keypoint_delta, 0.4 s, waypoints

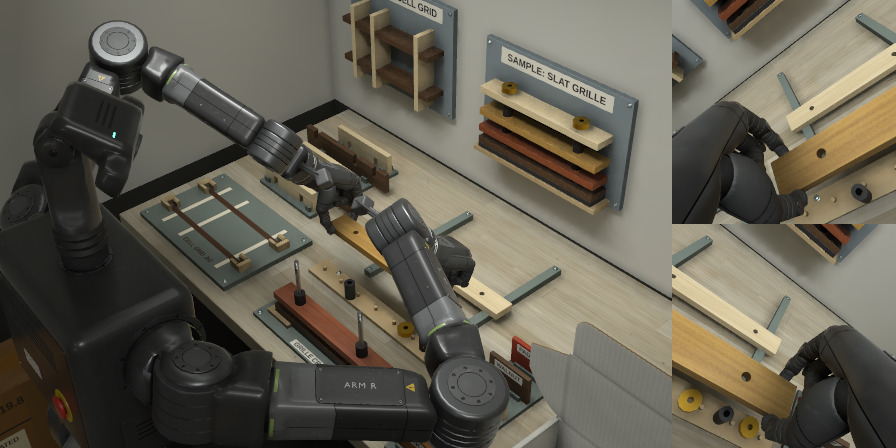R 106 1051 1194, -3 100 5, 78 -1 62, 22, tips 15 21 124, 15 71 125, 7 45 62, -10 43 56, -22 42 51. L -48 1051 1389, 4 100 -4, -78 1 -62, 22, tips 16 -21 124, 15 -71 125, 6 -45 63, -10 -42 56, -22 -42 51. Base. Camera 2040, -3 61 80, 100 6 0

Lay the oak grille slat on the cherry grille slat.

R434473448510500507486501488t500514497i502486497m500499501r500499500l500500500 L433475448510499509486500490t501485497i502514497m500500500r500501501l500500500 B500500500
